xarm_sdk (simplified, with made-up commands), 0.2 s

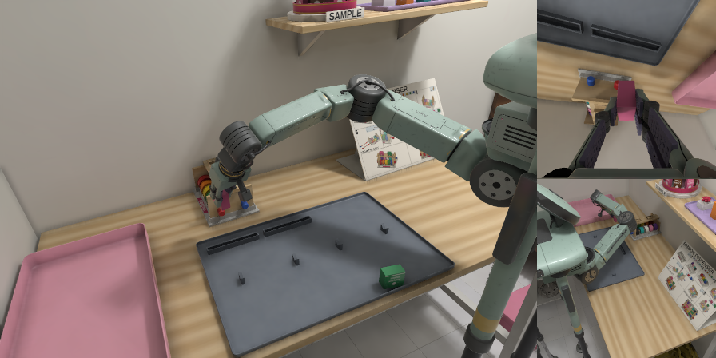R 633 517 161, 56 9 -82, -16 99 0, 24. Base. Camera -145 722 668, 79 -35 -51, -44 -89 -7
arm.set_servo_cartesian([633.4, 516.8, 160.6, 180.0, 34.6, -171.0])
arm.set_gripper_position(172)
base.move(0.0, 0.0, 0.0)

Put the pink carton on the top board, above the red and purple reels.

arm.set_servo_cartesian([686.4, 504.4, 171.1, 179.9, 35.0, -173.8])
arm.set_gripper_position(103)
base.move(-0.1, 0.0, 0.0)
